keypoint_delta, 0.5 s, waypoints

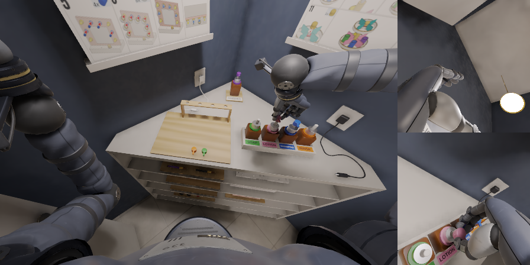R 291 354 357, -1 100 -1, 91 1 42, 13, tips 15 33 124, 24 61 125, 6 60 125, -10 43 56, -22 42 51. L -232 -42 208, 62 -70 35, 67 71 24, 96, tips 15 12 123, 21 -106 124, 4 -106 125, -13 -107 122, -28 -104 102. Camera 1394, 0 78 62, 100 0 0

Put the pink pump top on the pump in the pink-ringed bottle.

R509503503513501507490500495t501514495i498493498m500493497r500500500l500500500 L499500501500500499500500499
